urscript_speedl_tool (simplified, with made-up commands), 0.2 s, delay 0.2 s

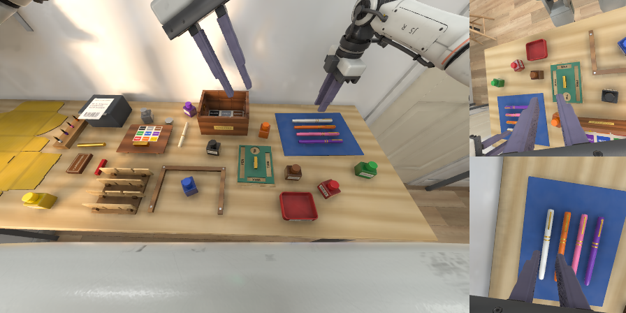R 309 362 469, 0 100 0, 1 0 -100, 26. L 6 184 300, 44 87 -21, -89 45 -3, 30. Base. Head 0 56. Camera 453, 0 83 56, 100 0 0

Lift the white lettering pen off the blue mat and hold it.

right: speedl(in_tool([-0.002, -0.002, 0.005, 0.00, 0.00, 0.00]), a=5)
right: rq_move(205)
left: speedl(in_tool([-0.047, 0.036, -0.046, 0.32, 0.13, 0.03]), a=5)
left: rq_move(197)
set_base([0.000, 0.000, 0.00])
set_head([0.00, 0.00])
